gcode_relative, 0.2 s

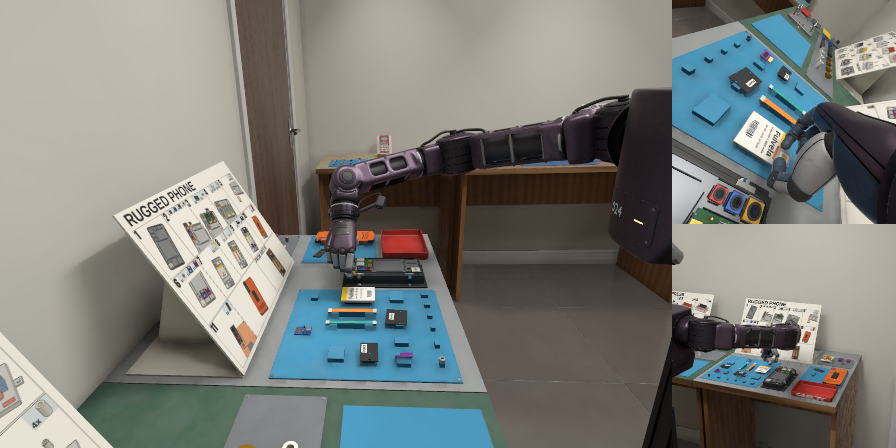R 552 -132 42, -4 0 -100, -2 100 0, 6, tips 15 25 90, 15 50 92, 6 38 54, -9 35 48, -18 34 44. Base. Camera 432 606 411, 18 -93 -32, -98 -18 -4

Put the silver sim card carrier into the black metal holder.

G91 G1 X-40.5 Y-17.5 Z-0.1 A-0.4 B2.0 C1.6 S0.0
